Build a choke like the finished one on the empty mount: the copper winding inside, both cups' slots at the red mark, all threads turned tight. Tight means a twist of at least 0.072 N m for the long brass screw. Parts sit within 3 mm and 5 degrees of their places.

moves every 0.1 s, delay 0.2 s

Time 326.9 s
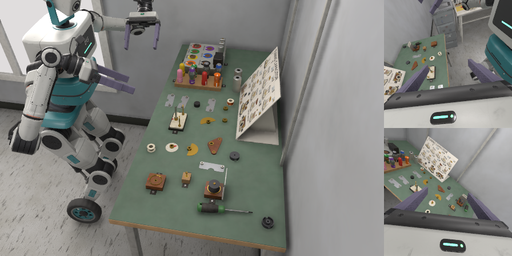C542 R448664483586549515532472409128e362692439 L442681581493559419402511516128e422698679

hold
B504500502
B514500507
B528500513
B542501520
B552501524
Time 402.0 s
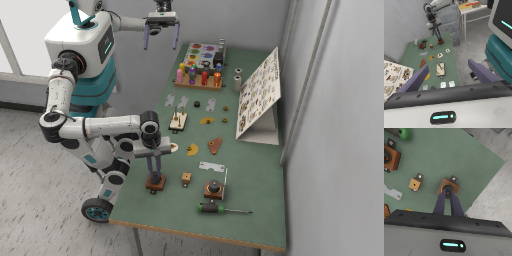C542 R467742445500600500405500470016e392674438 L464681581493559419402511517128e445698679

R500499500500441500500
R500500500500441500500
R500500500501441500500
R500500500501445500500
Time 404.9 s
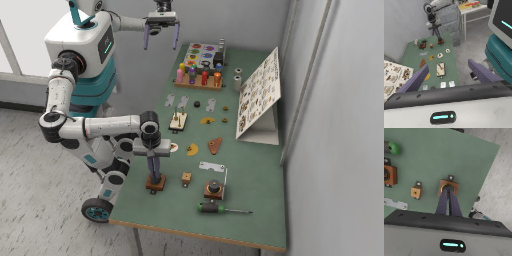C542 R467742445500600500401500517008e392674438 L464681581493559419402511517128e445698679

R500500500500551500500
R500500500500532500500
hold
hold
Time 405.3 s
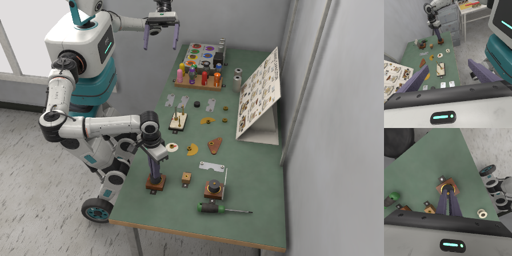C542 R467742445500600500440500580008e392674438 L464681581493559419402511517128e445698679

hold
hold
R500500500500500500522
hold
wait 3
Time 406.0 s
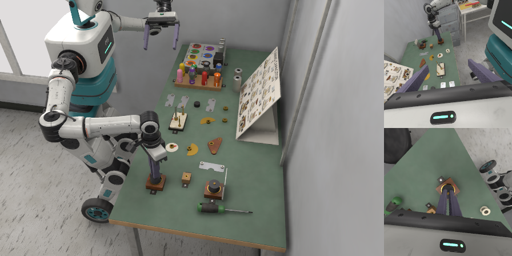C542 R467742445500600500443500582008e392674438 L464681581493559419402511517128e445698679

hold
R500497500
R500492500
R498484501500500500540
R495476504500500500540
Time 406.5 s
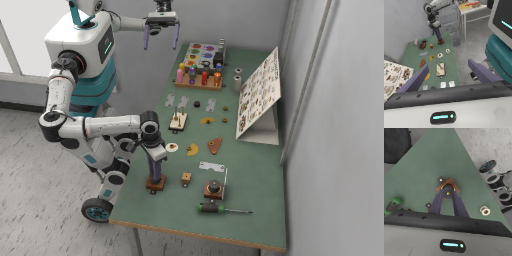C542 R467742445500600500443500582030e392674438 L464681581493559419402511517128e445698679

R492470506500500500540
R490468507500500501540
R491474507
R494483505
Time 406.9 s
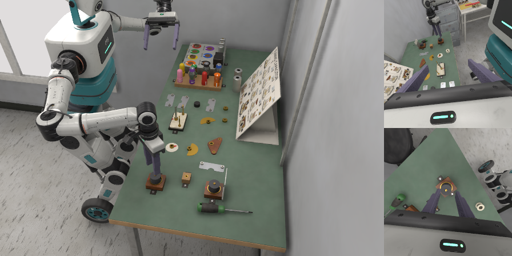C542 R465732447501600500443501582059e391672438 L464681581493559419402511517128e445698679

R497491503
R498497501500500500500
hold
hold
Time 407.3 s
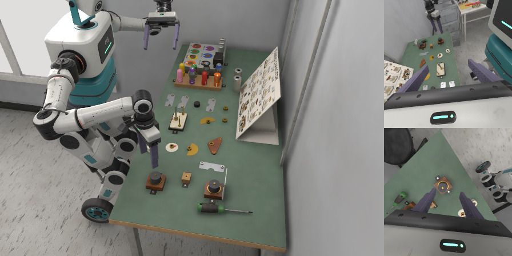C542 R462724449500600500443500582077e390671438 L464681581493559419402511517128e445698679

hold
hold
hold
hold
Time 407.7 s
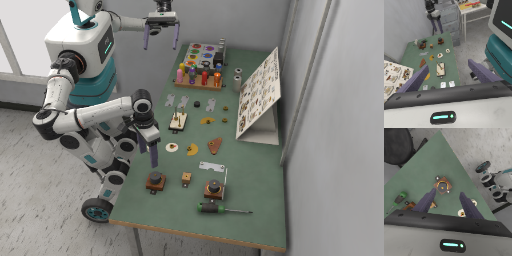C542 R462724449500600500443500582077e389671438 L464681581493559419402511517128e445698679

hold
hold
hold
hold
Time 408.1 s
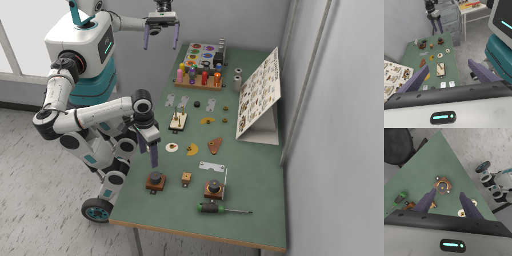C542 R462724449500600500443500582077e389671438 L464681581493559419402511517128e445698679

done
